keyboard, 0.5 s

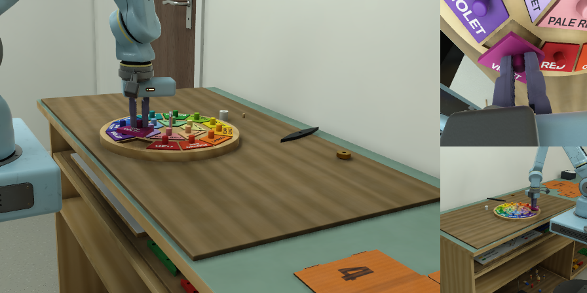R -160 291 1045, 0 100 0, 96 0 29, 11. Base. Camera 1126, 1 31 95, 100 -4 0

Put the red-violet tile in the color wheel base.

> f9 w1 x11
